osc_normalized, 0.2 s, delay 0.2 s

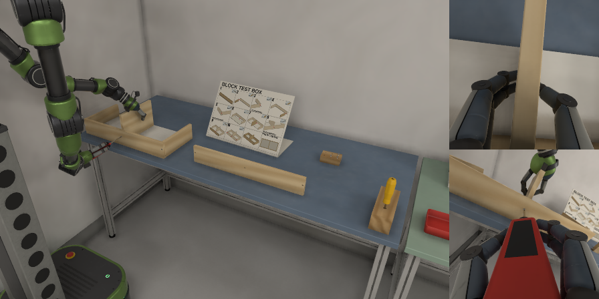R 397 26 49, 100 0 -3, 2 -85 53, 35, tips 0 -26 144, 12 25 145, -12 26 146. L 677 28 92, 49 1 -87, 2 -100 0, 8, tips 0 12 144, 12 -13 146, -12 -13 146. Base. Camera -593 -1236 905, 74 44 -50, 50 -86 -1

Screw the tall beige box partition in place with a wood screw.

[0.010, 0.002, -0.001, 0.000, 0.000, 0.000, 0.68, 0.000, 0.000, 0.000, 0.000, 0.000, 0.000, 0.000, 0.000, 0.000, 0.000, 0.000, 0.000, 0.000, 0.000, 0.000, 1.00, 0.000, 0.000, 0.000, 0.000, 0.000, 0.000, 0.000, 0.000, 0.000, 0.000, 0.000, 0.000]
